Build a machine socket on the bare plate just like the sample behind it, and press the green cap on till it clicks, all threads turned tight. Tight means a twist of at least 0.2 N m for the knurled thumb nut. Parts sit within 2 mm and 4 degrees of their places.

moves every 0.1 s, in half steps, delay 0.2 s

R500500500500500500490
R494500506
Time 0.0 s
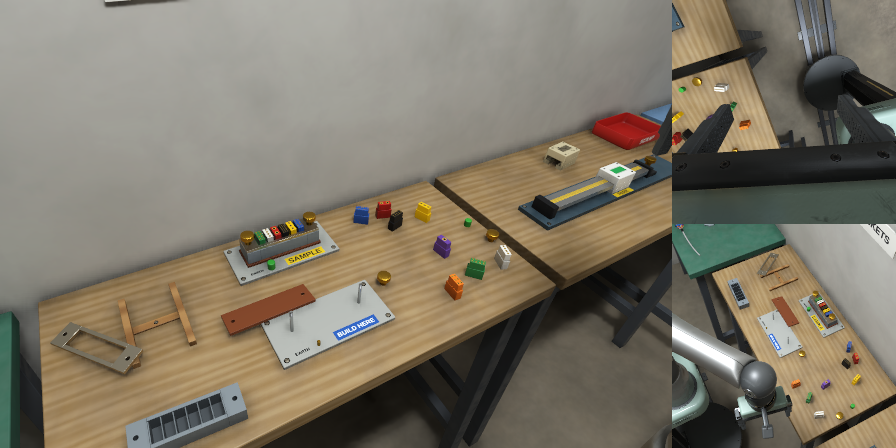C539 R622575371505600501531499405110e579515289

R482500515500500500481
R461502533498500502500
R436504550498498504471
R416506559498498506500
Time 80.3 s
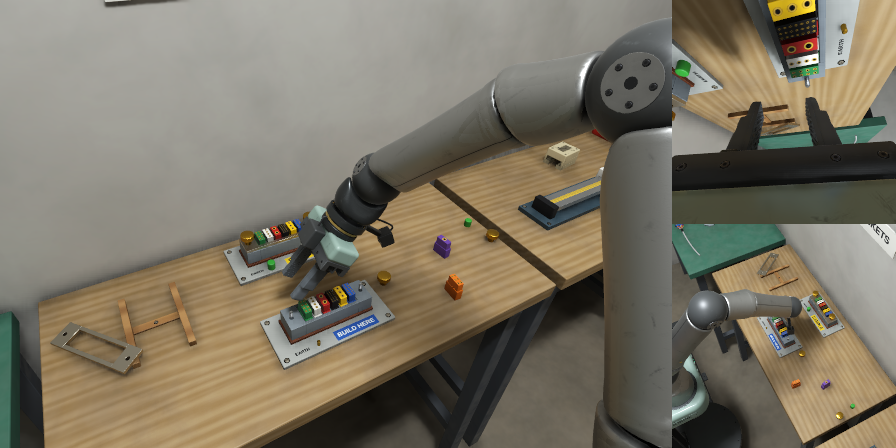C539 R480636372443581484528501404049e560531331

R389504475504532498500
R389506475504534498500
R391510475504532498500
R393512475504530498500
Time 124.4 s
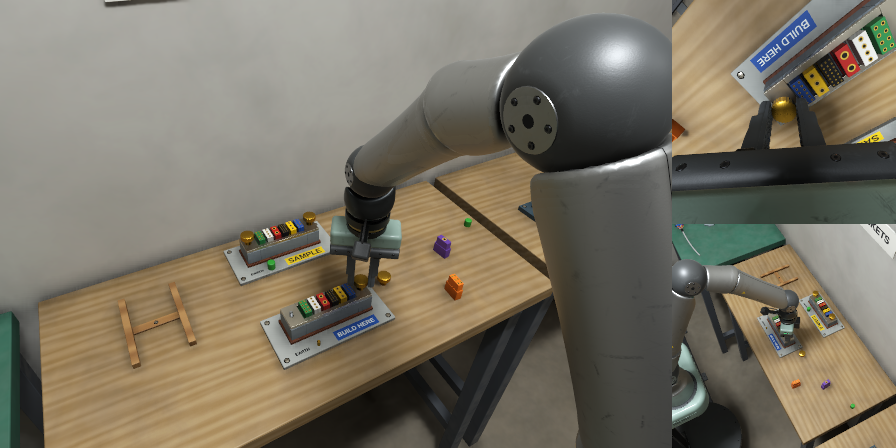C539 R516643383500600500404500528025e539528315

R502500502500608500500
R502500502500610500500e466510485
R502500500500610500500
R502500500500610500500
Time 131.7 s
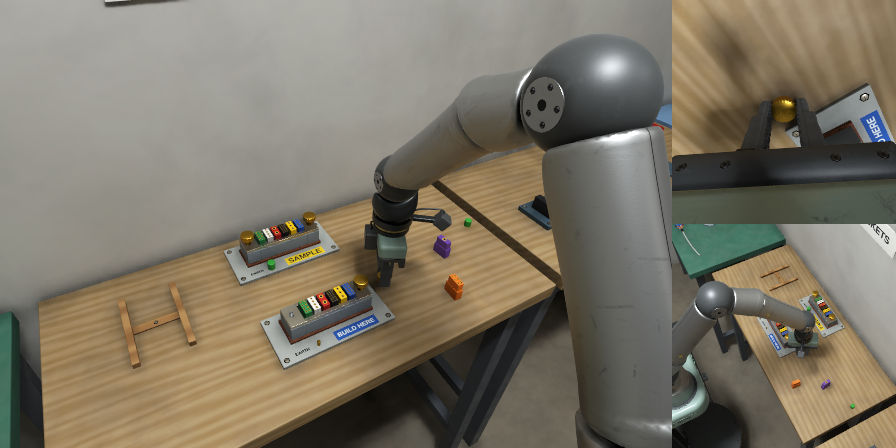C539 R529655397500600500499500400025e553535335

hold
R500488500
R500470500
R496448496500490500500
R490434494500478500500
R482436487500460500500
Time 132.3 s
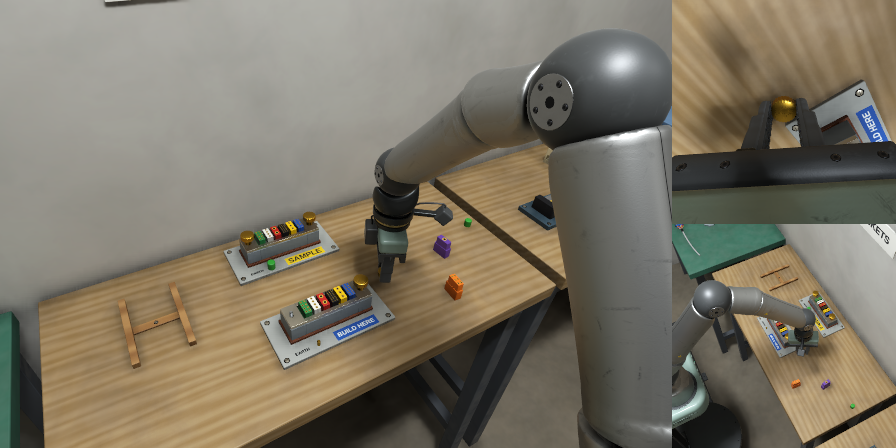C539 R528648397500600500502500400025e554532332

R471448479500442500500
R459456469500424500500
R449462462500410500500
R445472458500404500500
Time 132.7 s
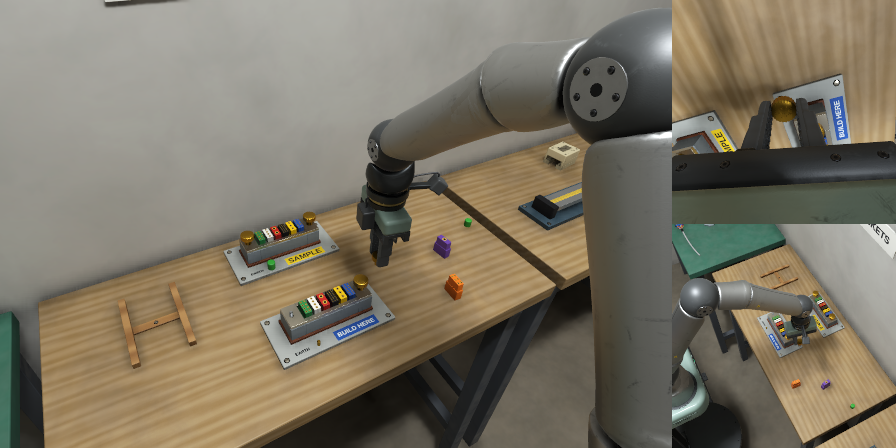C539 R522636392500600501544500410025e557528325

R443478458500402500500
R443484458498402500500
R443488458498402500500
R441494458500402500500
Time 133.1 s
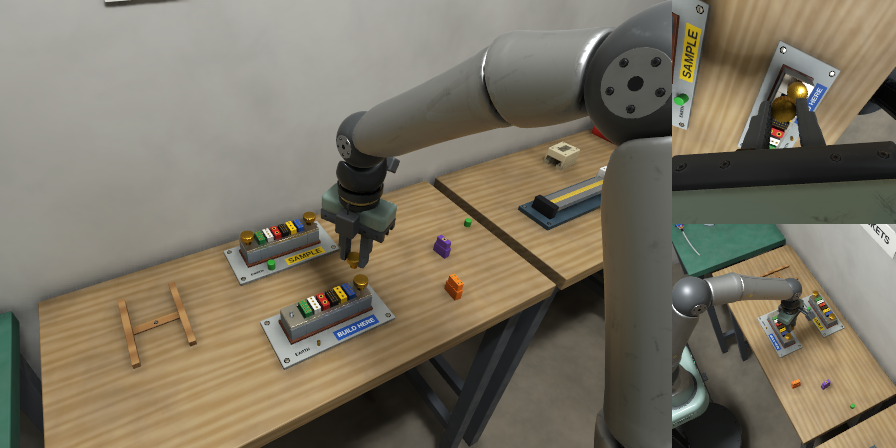C539 R508630382500600500597500474025e557526322

R441496456500406502500e488500498
R443500458500414502500
R447504460500424500500
R451510464500436500500
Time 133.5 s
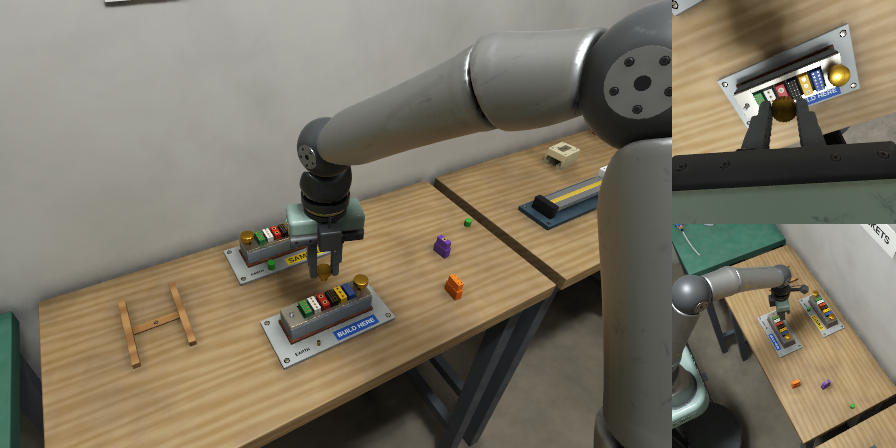C539 R495630373500600500591500542025e555526321

R457514469500450502500
R471524479500470502500
R484534490500488500500
R492530496500496500500
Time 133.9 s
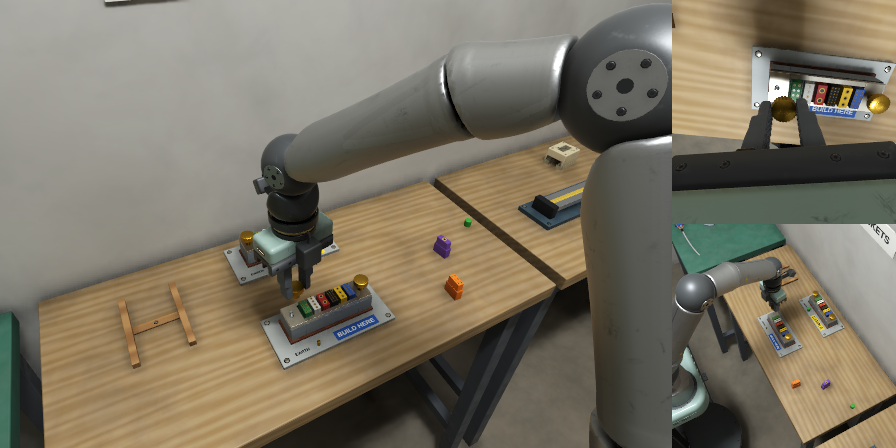C539 R487634367499600500572500569025e553528324

R498520498
R502512500
hold
hold
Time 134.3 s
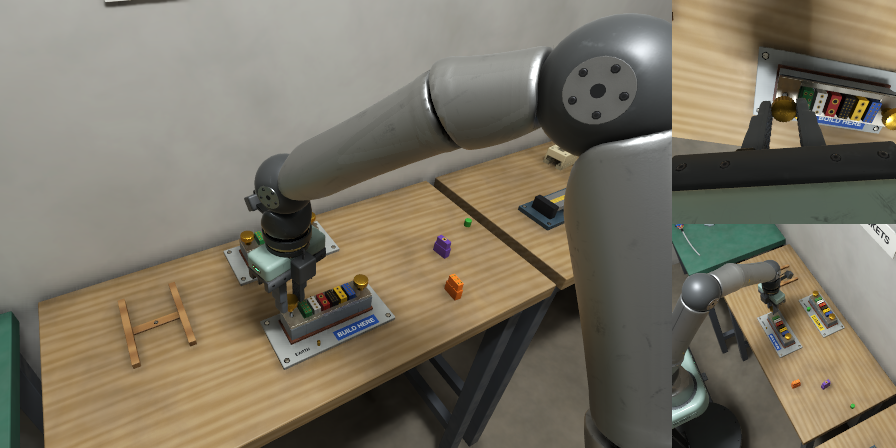C539 R486638366499600500572500570025e551530327

hold
R500500500
R500502500
R500506500
R500510500
R500510500
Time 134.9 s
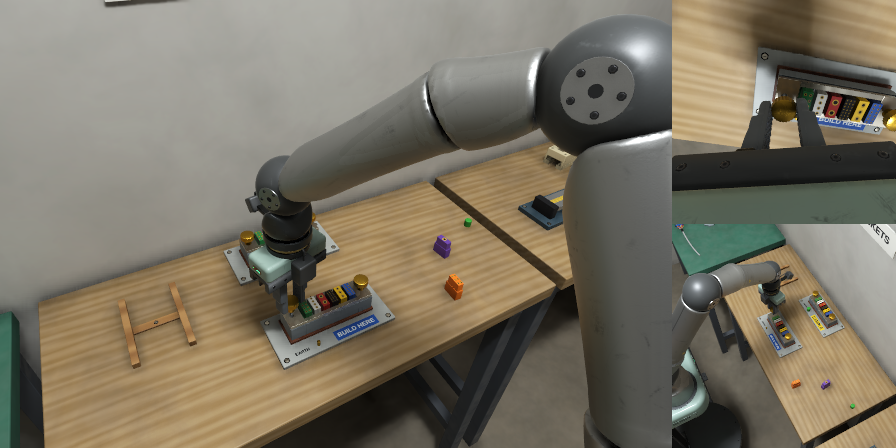C539 R486639366499600500572500570025e551530327

R500510500
R500508500
R500508500
R500506500
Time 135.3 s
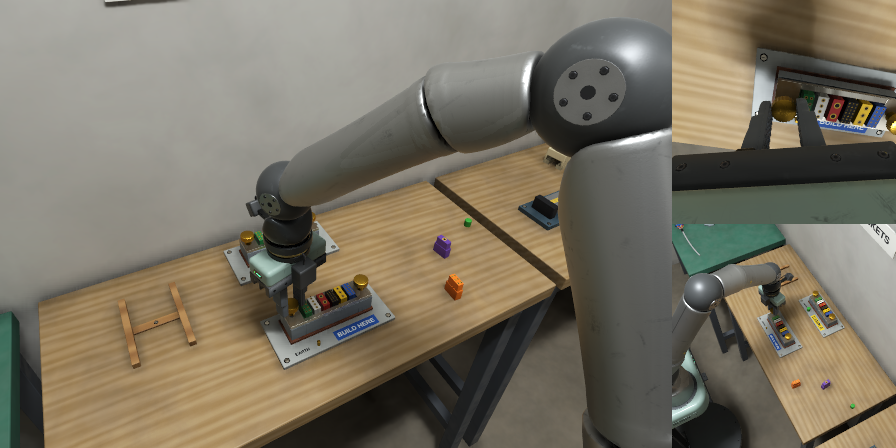C539 R487641366499600500572500570025e550531328

hold
hold
R500502502500548500500
R500502502500598498500
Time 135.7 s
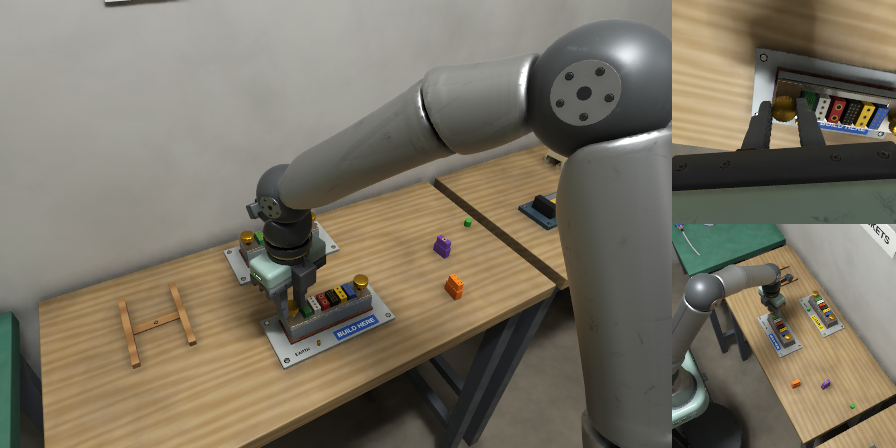C539 R487642366499600500572500570025e550531328

R500502502500614498500
R500502502500614500500
R500502502500614500500
R500502502500614500500
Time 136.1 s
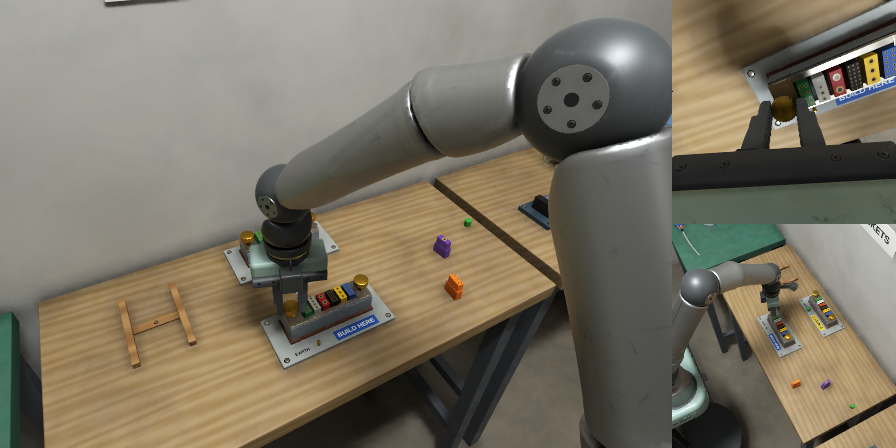C539 R486642366500600500599500487025e546530323

R500502502500614500500
R500502502500614500500
R500502502500614500500
R500502502500614500500
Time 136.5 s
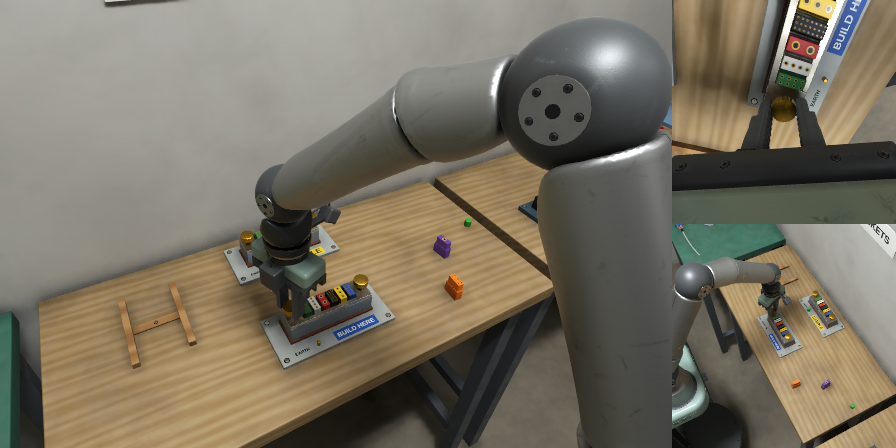C539 R486642366500600500562500422025e541529319

R500502502500614500500
R500502502500614500500
R500502502500614500500
R500502502500616500500
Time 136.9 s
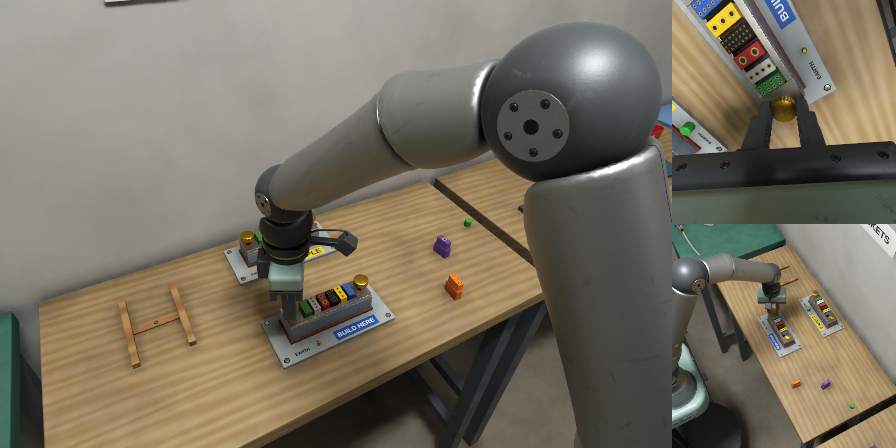C539 R486642366500600500480500402025e537528315

R500502502500614500500
R500502502500614500500e475502475
R500502502500614500500
R500502502500614500500
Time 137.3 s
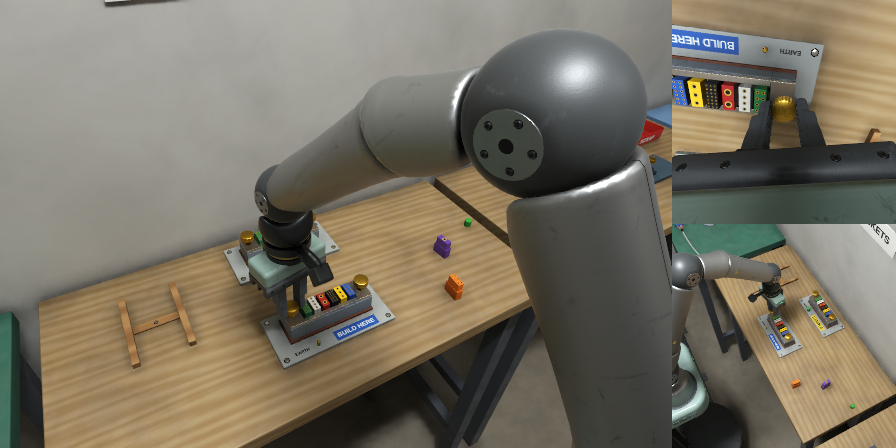C539 R486642367500600500412500452025e532529310

R500502502500614500500
R500502500500614500500
R500502500500614500500
R500502500500614500500
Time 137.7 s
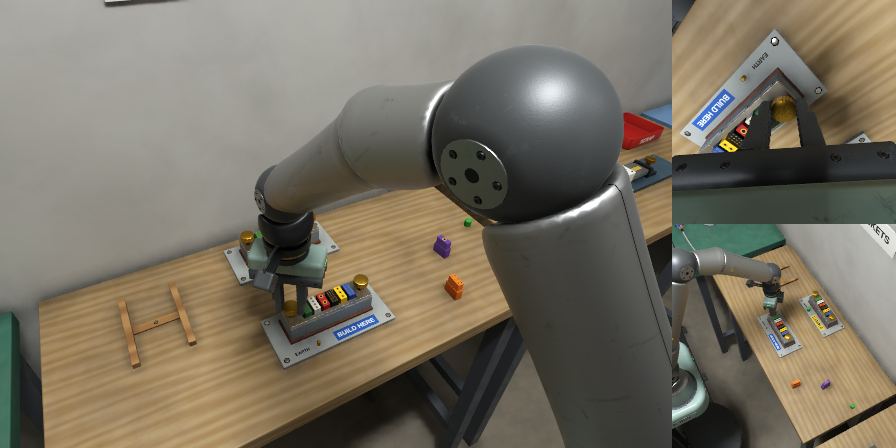C539 R486642367500600500407500537025e527530306

R500502500502612500500
R500502500502612500500
R500502500500614500500
R500502500500614500500
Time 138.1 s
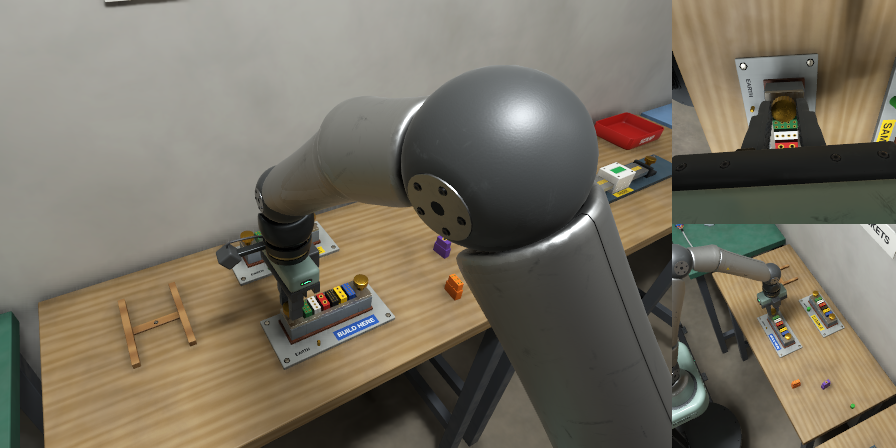C539 R487642366500600500468500595025e522531301

R500502500500612500500e465516471
R500502500500612500500
R500502500500614500500
R500502500500606500500
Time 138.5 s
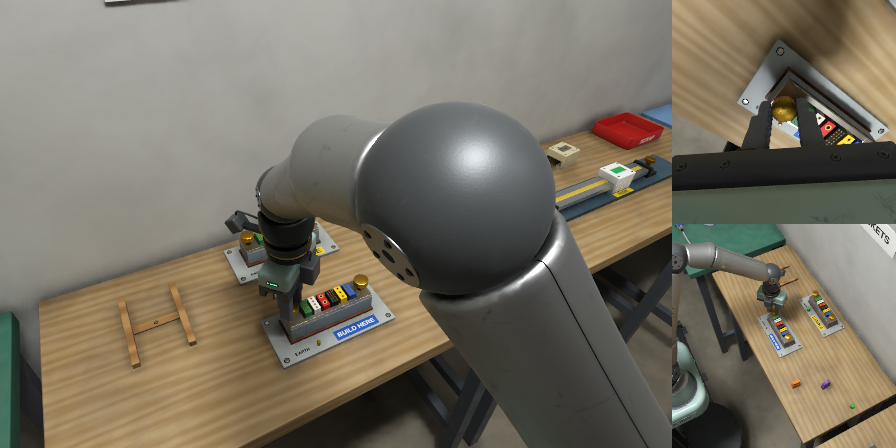C539 R487642366500600500552500585025e515535296

R500502502500564500500
R500502502500522500500
hold
hold
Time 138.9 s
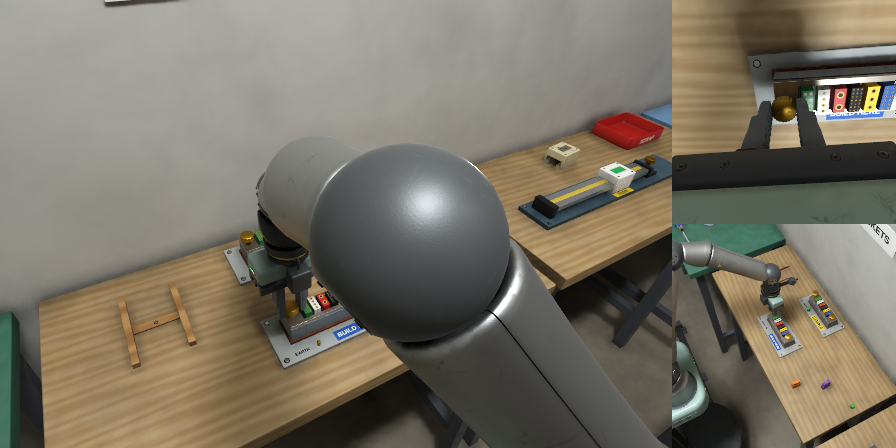C539 R487642366500600500587500549025e510537292

R500500500500500500500
hold
hold
hold
R500500500500500500510
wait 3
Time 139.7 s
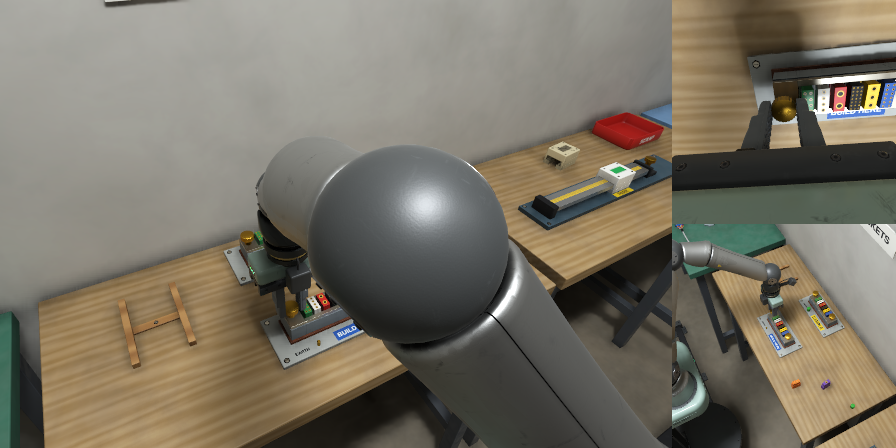C539 R487642366500600500588500548035e510537292

R500500500500496500500
R500500502500460500500
R500500502500418500500
R500500500500396500500
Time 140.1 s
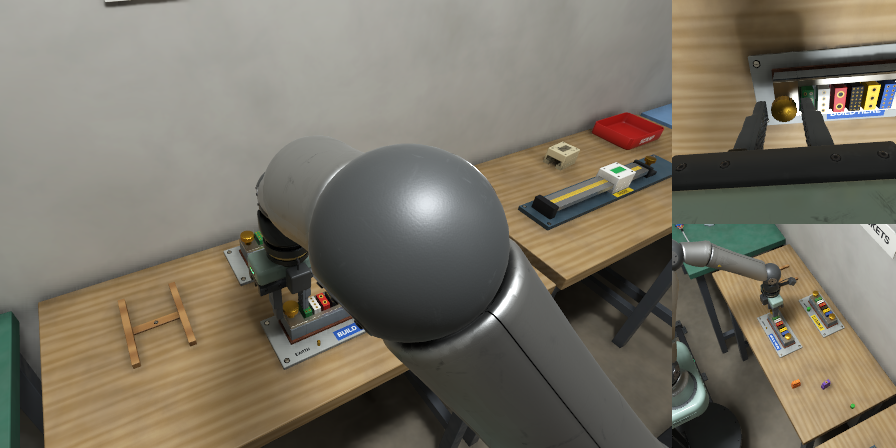C539 R486642367500600500575500566035e512537293

R500500500500392500500
R500500500500390500500
R500498500500390500500
R500498500500390500500
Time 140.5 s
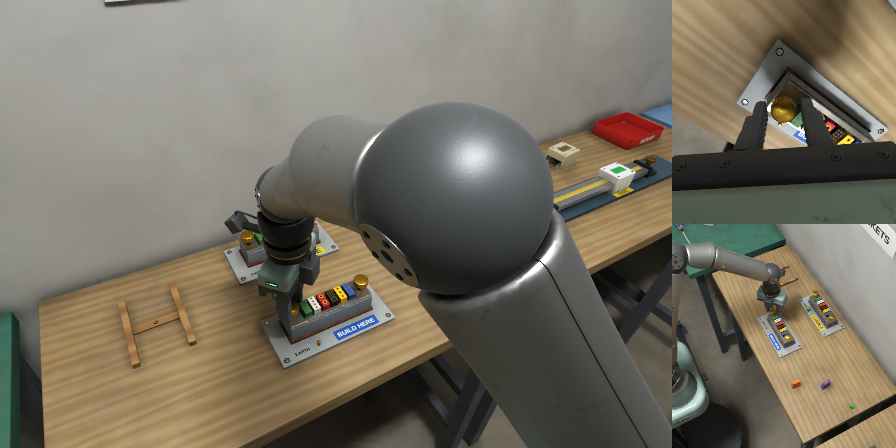C539 R486642367500600500512500599035e518533299

R500500500500390500500
R500500500500390500500
R500500500500392500500
R500500500500392500500
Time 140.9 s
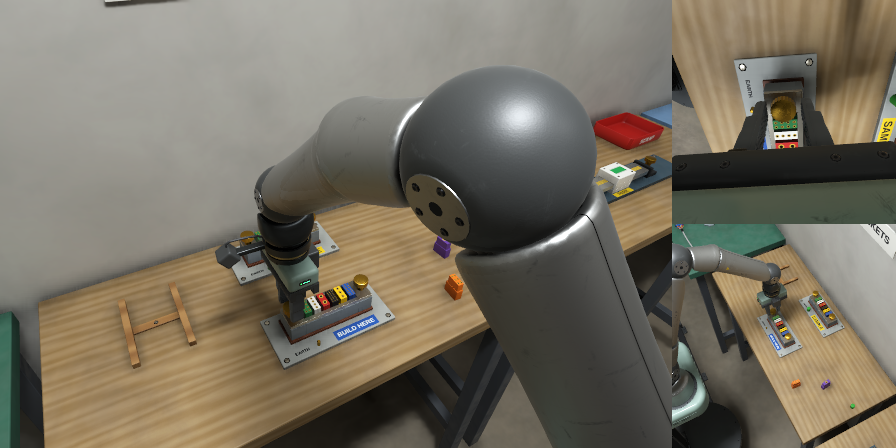C539 R486642367500600501433500574035e524530303

R500500500498390500500
R500500500498390500500
R500500500500390500500
R500500500500392500500
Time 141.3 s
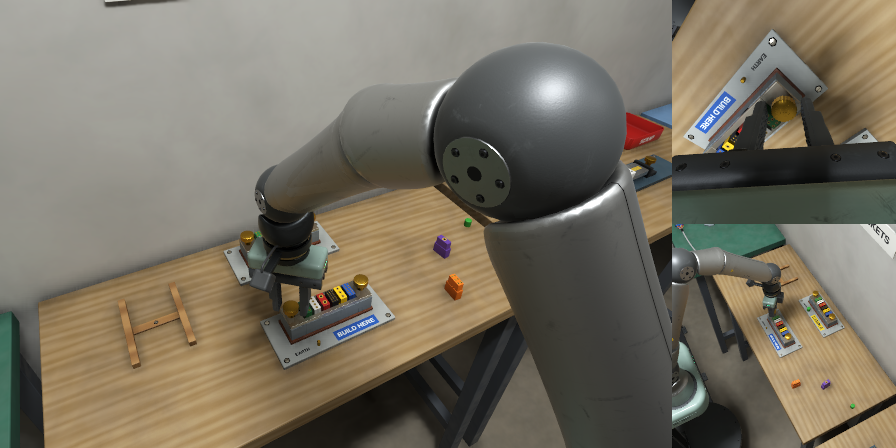C539 R486642367500600500400500499035e530529308

R500500500500392500500
R500500500500390500500
R500500498500390500500e514498512
R500500500500390500500
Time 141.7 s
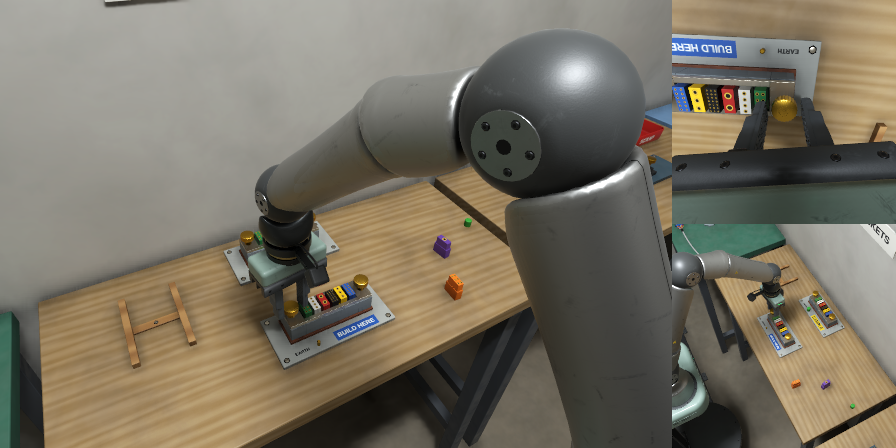C539 R486642367500600500435500424035e534528313

R500500500500390500500
R502500500500390500500
R500500500500390500500
R500500500500392500500
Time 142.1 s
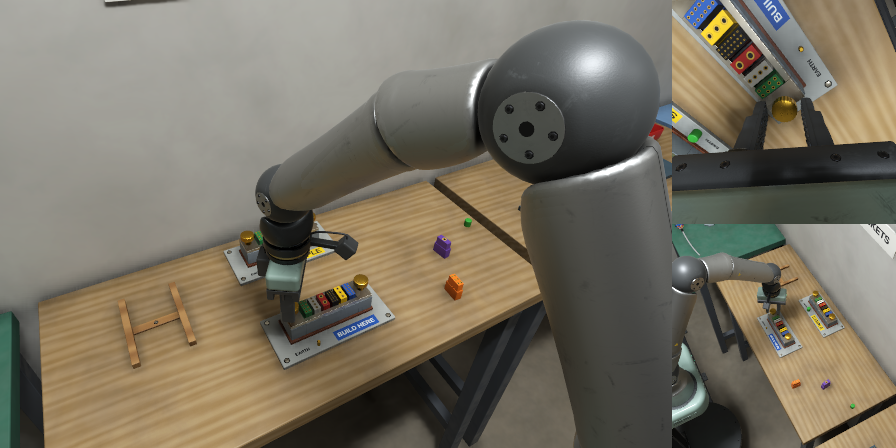C539 R487642367500600500514500401035e538528316

R500502500500392500500
R500502500500390500500
R500500500500390500500
R500498500500390500500
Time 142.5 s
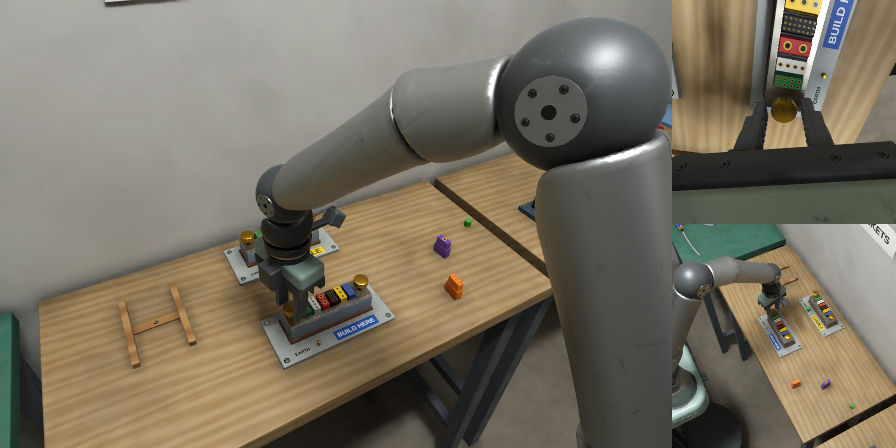C539 R487642367500600500583500445035e543529321

R500500500500390500500
R500502500500392500500
R500500500500394500500
R500500500500428500500
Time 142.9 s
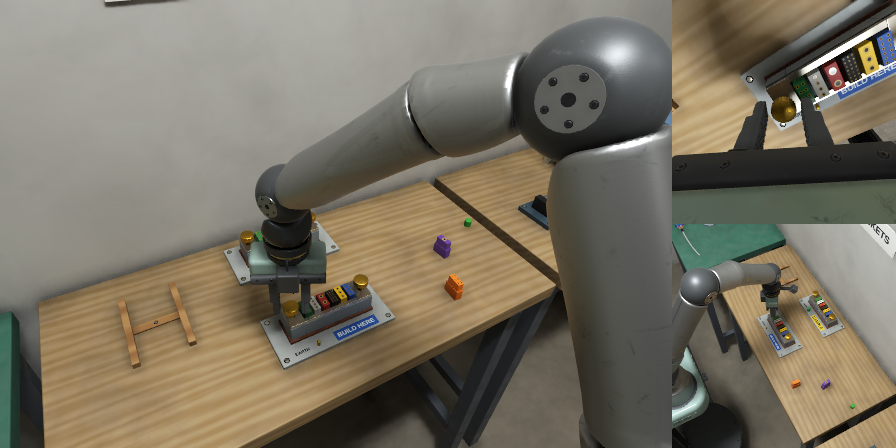C539 R486642367500600500597500526035e547530326

R500500500500474500500
R498500500500496500500
R500500500
R500500500500500500465
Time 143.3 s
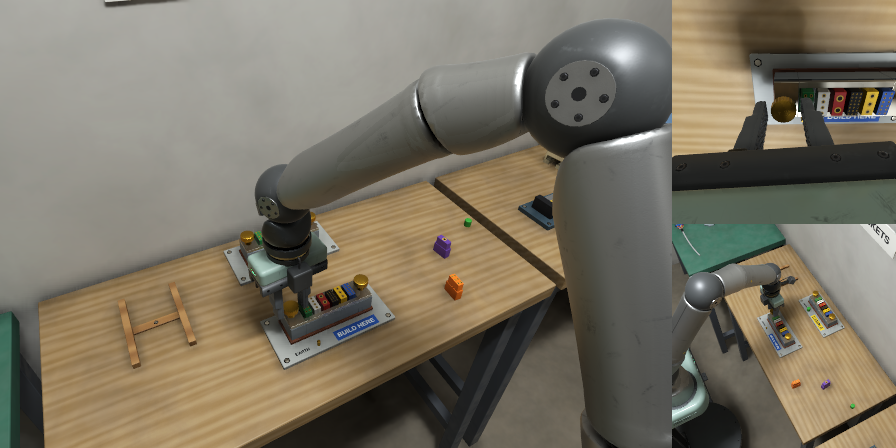C539 R486642367500600500583500555035e549531328

R500500500
hold
hold
R500500500500504500500
R500500500500538500500
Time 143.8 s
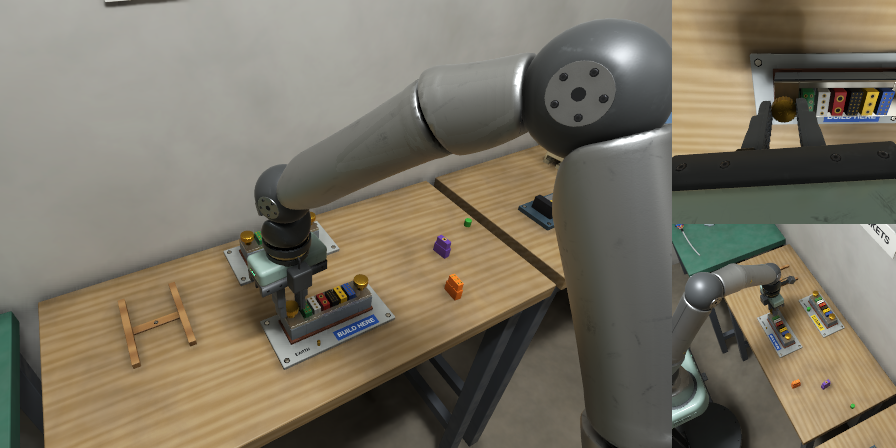C539 R486642367500600500583500555025e549531328

R500500500500582502500
R500500500500604500500
R500500500500610500500e475494473
R500500500500610500500
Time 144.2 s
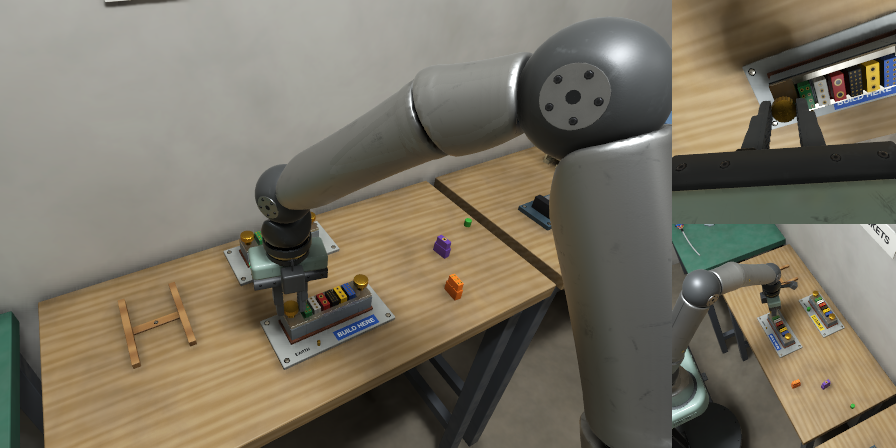C539 R486642367500600500600500506025e546530325

R500500500500610500500
R500500500500610500500
R500500500500610500500
R500500500500610500500
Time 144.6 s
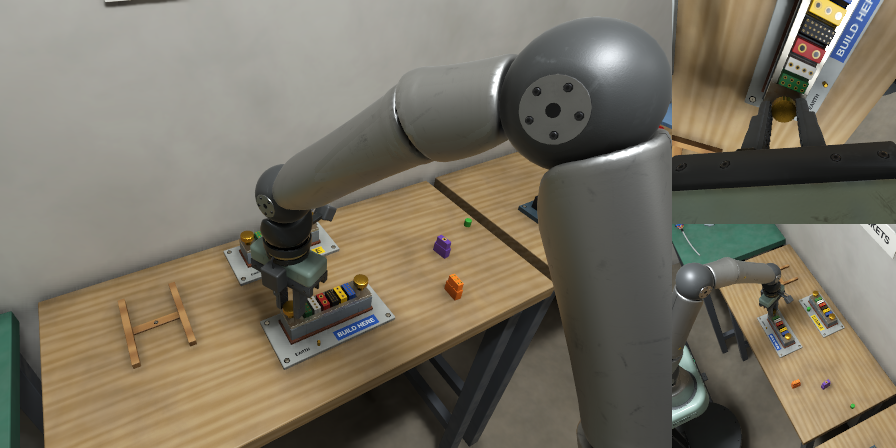C539 R486642366500600500570500429025e541529320

R500500500500610500500
R500500500502610500500
R500500500500610500500
R500500502500610500500
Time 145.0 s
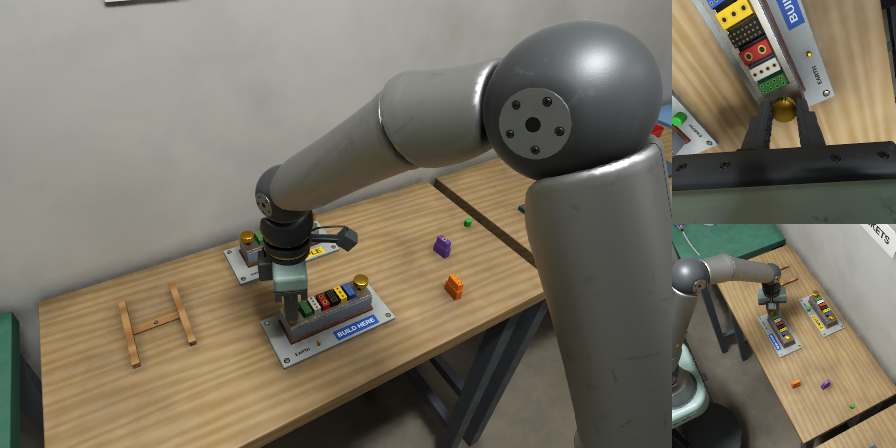C539 R487642366500600500493500400025e537528315

R500500502500610500500
R500500502500610500500
R500500502500610500500e475502477
R500500502500610500500
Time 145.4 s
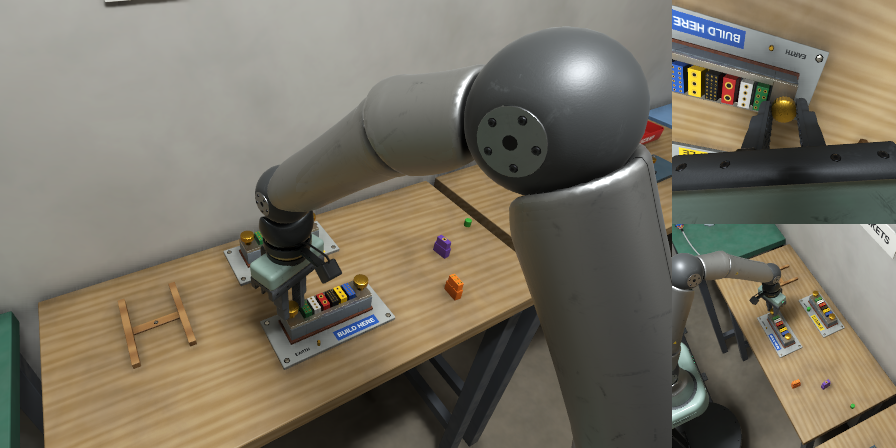C539 R486642366500600500420500439025e533529311

R500500502502608500500
R500500502502610500500
R500500502500610500500
R500500502500610500500
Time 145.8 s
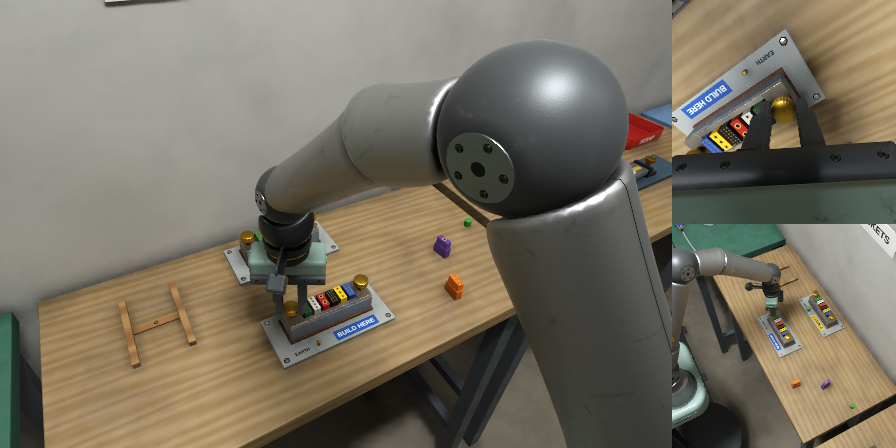C539 R486642366500600500405500530025e528529307

R500500502500610500500
R500500502500610500500
R500500502500610500500
R500500502500610500500
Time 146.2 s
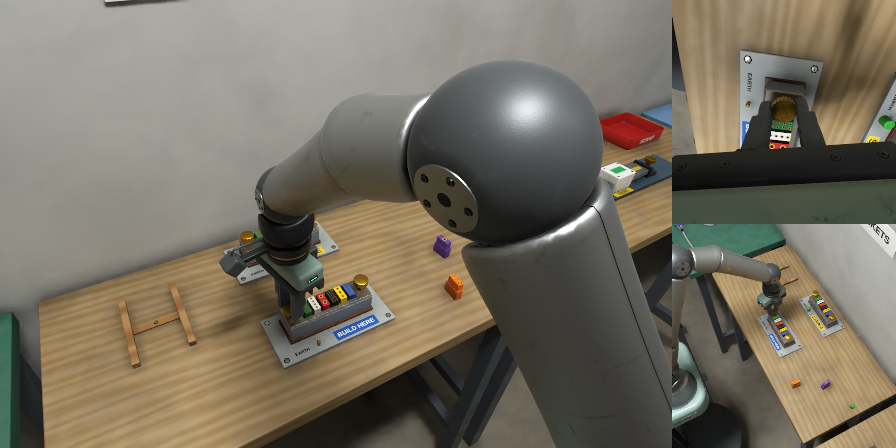C539 R486642366500600500450500587025e523531302

R500500502500610500500
R500500500500610500500e467516473
R500500500500608500500
R500500500500608500500
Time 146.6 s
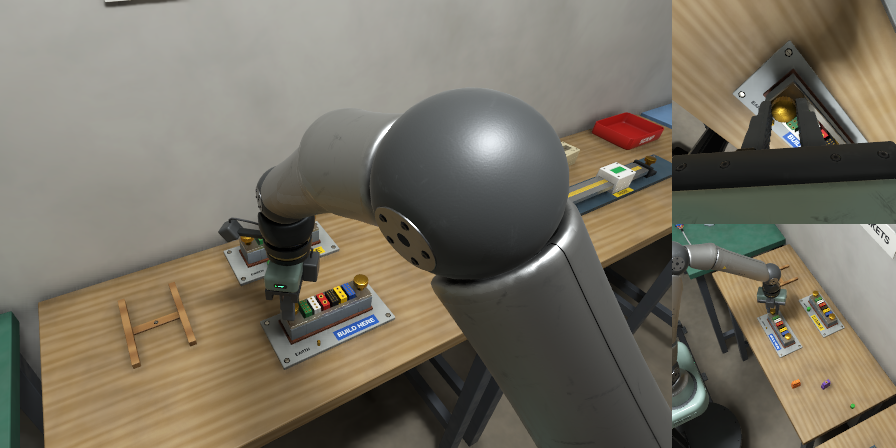C539 R486642366500600500532500595025e517533297

R500500500500606500500
R500500500500572500500
R500500500500528500500
hold
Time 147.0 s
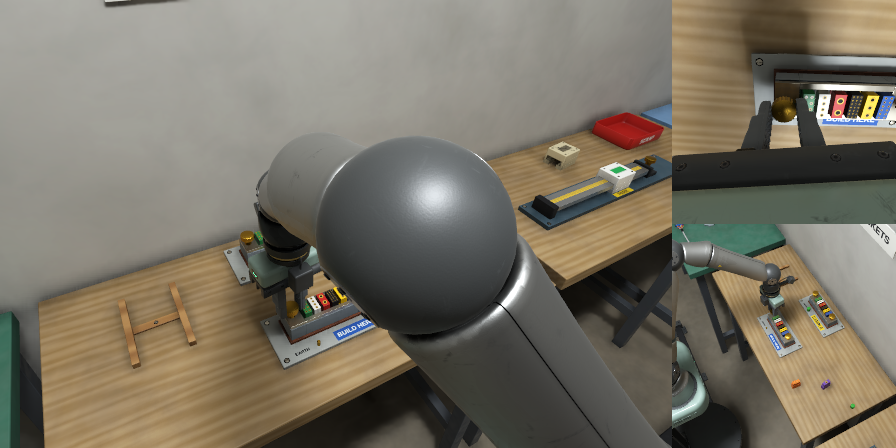C539 R486642367500600500587500550025e511537292

hold
R500500500500500500510
hold
hold
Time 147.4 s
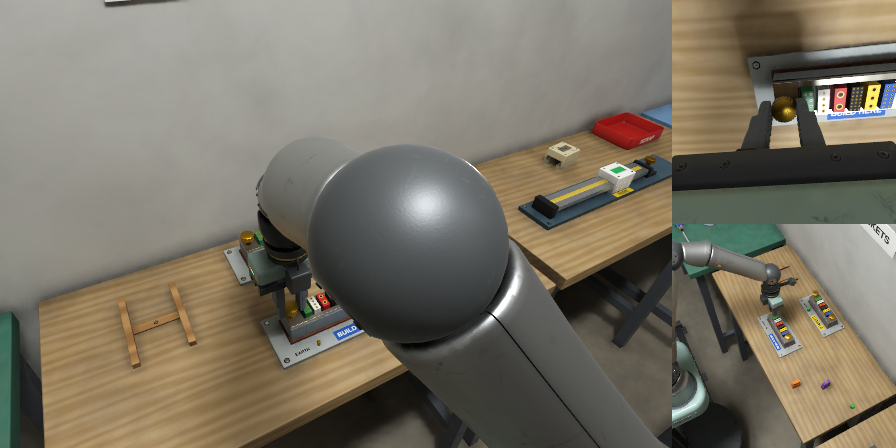C539 R486642367500600500588500548026e510537292

hold
R500500500500482500500
R500500500500438498500
R502500500500404498500
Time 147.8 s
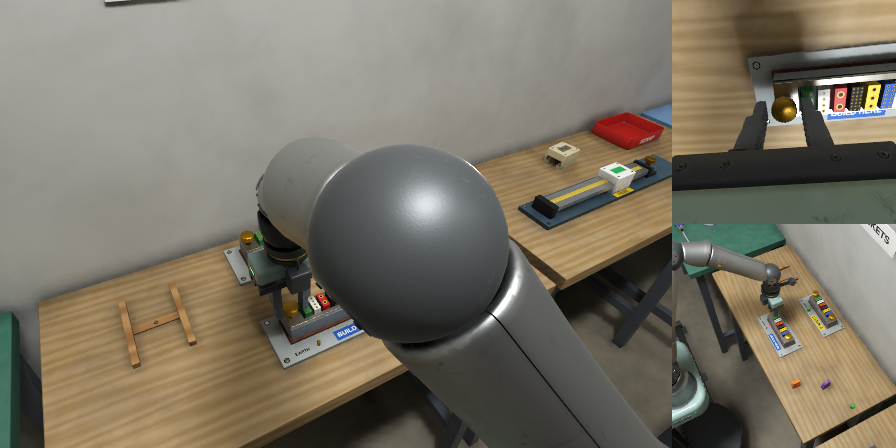C539 R486642367500600500581500558035e511537293

R500500500500394500500
R500500500500390500500
R500500500500390500500
R500500500498390500500
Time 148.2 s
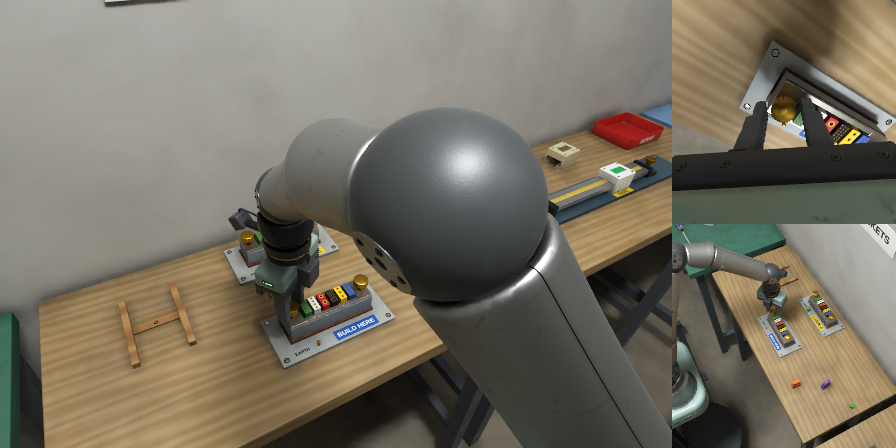C539 R486642367500600501522499597035e517533298

R500500500498390500500
R500500500500390500500
R500500500500390500500
R500500500500390500500
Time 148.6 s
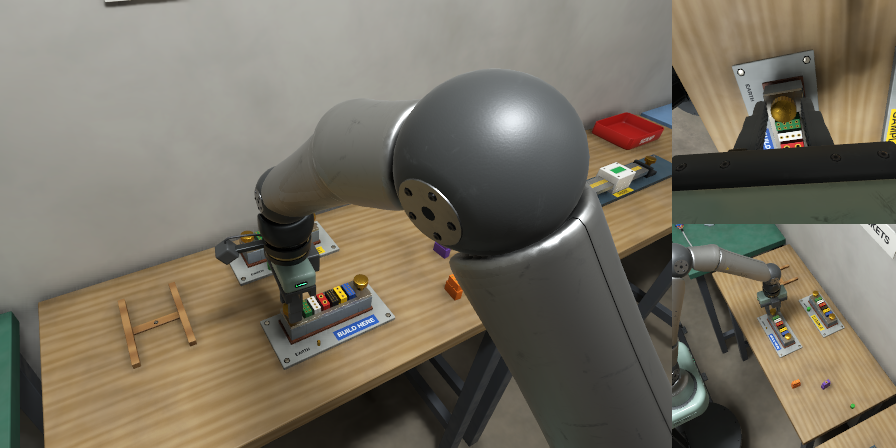C539 R486642366500600500433500574035e524531303

R500500500500392500500
R500498500500392500500
R500500500500390500500
R500500500500390500500
